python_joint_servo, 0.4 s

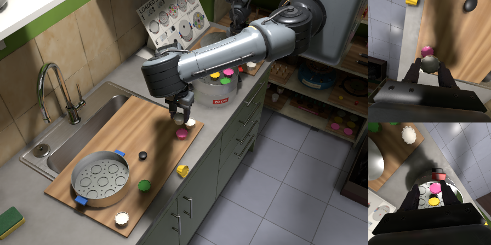R joints 87 26 -116 119 -67 -16 120, 332 -109 166, 0 0 -100, -88 48 0, 53. L joints 81 56 -115 115 -62 -18 64, 360 284 132, 0 0 -100, 99 14 0, 44. Torso joints 665. Base. Camera -164 1062 1138, 36 -56 -74, -85 -53 -1
right.servo_j([1.512, 0.452, -2.028, 2.080, -1.166, -0.278, 2.086])
right.gripper.move(0.053)
left.servo_j([1.406, 0.975, -1.999, 2.012, -1.087, -0.322, 1.116])
left.gripper.move(0.044)
torso.move(0.665)
base.move(0.000, 0.000, 0.000)

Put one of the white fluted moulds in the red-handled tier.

right.servo_j([1.489, 0.643, -2.109, 2.122, -1.087, -0.354, 1.913])
left.servo_j([1.403, 0.647, -1.892, 1.987, -1.233, -0.291, 1.497])
left.gripper.move(0.034)
